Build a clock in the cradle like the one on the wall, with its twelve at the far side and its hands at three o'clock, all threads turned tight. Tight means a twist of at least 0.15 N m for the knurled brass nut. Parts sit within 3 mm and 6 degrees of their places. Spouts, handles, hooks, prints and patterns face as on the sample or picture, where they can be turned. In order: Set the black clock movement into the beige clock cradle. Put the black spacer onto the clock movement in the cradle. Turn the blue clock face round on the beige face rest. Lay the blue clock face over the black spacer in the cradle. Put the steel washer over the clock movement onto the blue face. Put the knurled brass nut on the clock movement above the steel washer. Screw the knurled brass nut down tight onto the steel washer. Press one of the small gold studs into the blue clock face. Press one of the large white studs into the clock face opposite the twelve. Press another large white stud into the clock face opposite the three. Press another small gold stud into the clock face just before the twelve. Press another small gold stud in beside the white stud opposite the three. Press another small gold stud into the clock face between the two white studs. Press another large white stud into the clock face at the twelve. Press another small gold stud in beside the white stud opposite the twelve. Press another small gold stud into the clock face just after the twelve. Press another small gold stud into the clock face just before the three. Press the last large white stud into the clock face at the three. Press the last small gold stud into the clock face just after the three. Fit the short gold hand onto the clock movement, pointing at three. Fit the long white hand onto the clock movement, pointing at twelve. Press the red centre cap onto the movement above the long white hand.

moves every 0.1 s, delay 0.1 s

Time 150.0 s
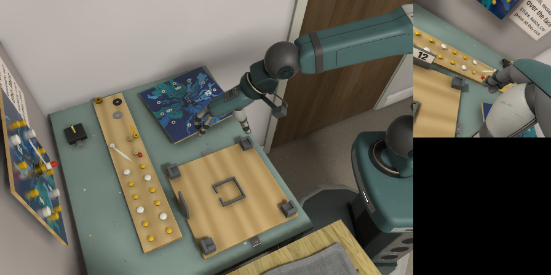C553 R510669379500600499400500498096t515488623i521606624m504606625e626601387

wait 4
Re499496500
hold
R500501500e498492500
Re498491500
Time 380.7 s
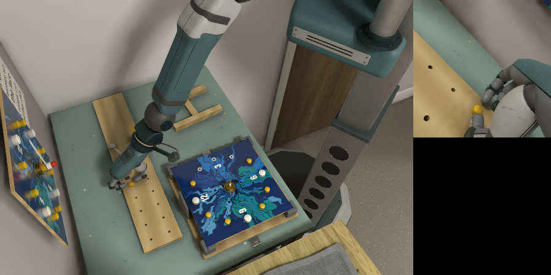C553 R447709363496600498414496450010t518529606i518565608m507543574e516585407

R500504500t500502499i500498499
Rt500503499i500496499m500500497
Ri500497499
Rt500504499i500496499m500500497
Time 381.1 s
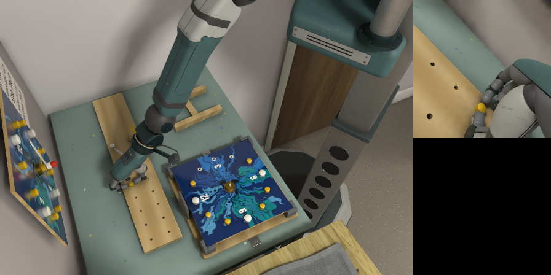C553 R447710363496600498414496450006t518532605i518562607m506543572e516587407

Rt500504499i500497499m500500497
Ri500497499m500500497
Rt500503499i500497499m500500497
Rt500503499m500500497
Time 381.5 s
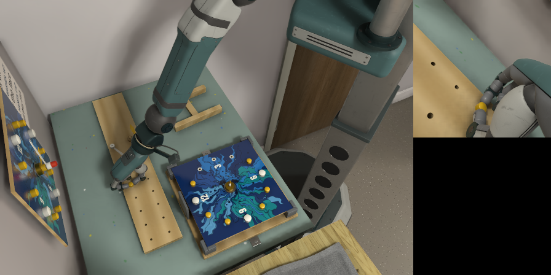C553 R447710363496600498414496450002t518535605i518560606m506543568e516587407

Rt501504499i501496499m500500497
Rm500500497
hold
Ri500497499m500501498
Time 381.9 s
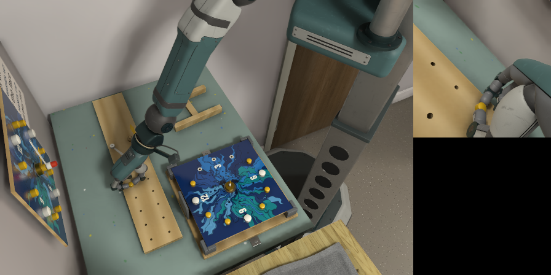C553 R447710363496600498414496450001t518535605i519559606m506543565e516587407

R500499500t500503499i500498500
R500496500m500501499
R500490500t500502500m500501501
R501485501i500498499m500500502
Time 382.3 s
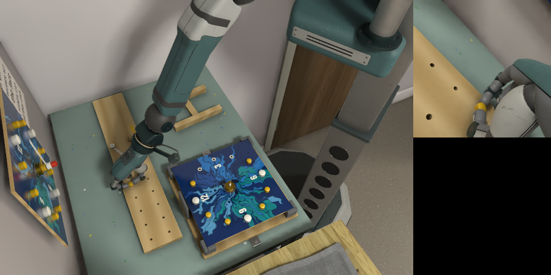C553 R447709363496600498414496450002t518535605i518560607m506544563e516586407

R509483502i500499499
R519483503500499500500t500501499m500499502
R531481505500498500500m500500502
R540480507500497500500i500499500m500500502
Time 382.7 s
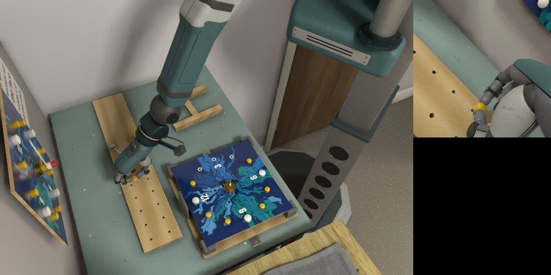C553 R453702364496600497414495449002t518535606i518560607m506544566e517577407

R546482508500497500500m500500502
R548486508500497499500
R549491507501496499500
R549495507501496499500
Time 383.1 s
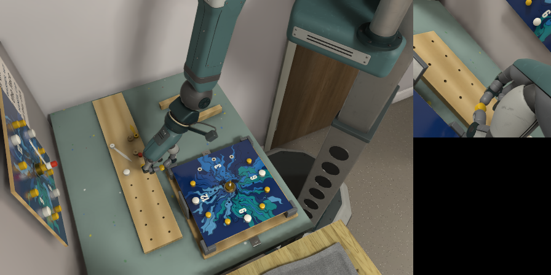C553 R472695368496600497417495445003t518535606i518560608m506544568e521562405

R546501507500496499500
R541507506500496500500m500500501
R530513505500497500500
R519515503500498499500
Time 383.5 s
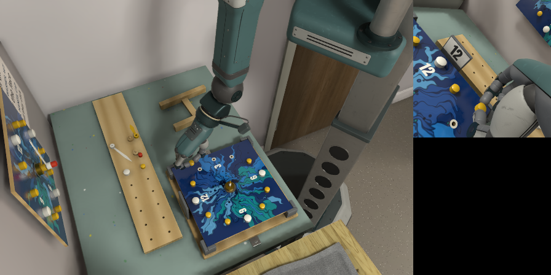C553 R491696371496600497420495440003t518535605i518560608m506544568e525558402

R510510501
hold
hold
hold
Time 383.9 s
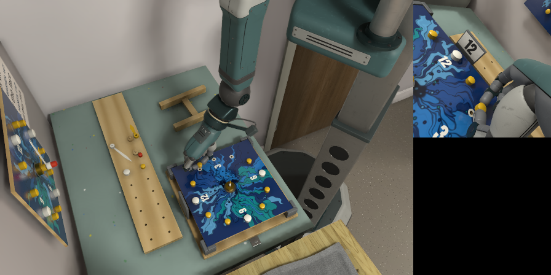C553 R494699372497600497421496439003t518535605i518560608m506544568e526561401

R500504500
R500508499
R500509500
R500507500t500501500
